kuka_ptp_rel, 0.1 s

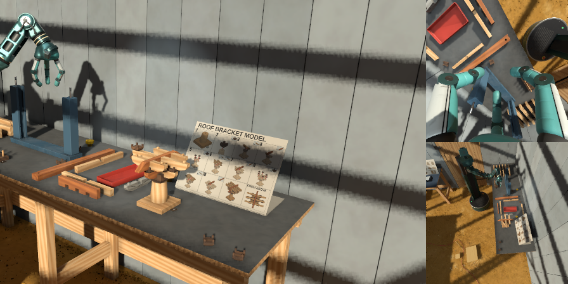R joints -22 76 68 -23 -108 -159, 626 181 402, 0 0 -100, -98 22 0, 55, tips 0 -35 152, 31 18 153, -31 18 153. Torso joints 592. Base. Camera 1109 -1558 696, 12 95 -29, 99 -10 7

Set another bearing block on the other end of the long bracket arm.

PTP_REL {A1 -0.09, A2 -0.19, A3 0.94, A4 -0.17, A5 -0.59, A6 -0.24}
GRIP(55.4)
SET_base({forward 20.0, left 0.4, turn_left 2.53})
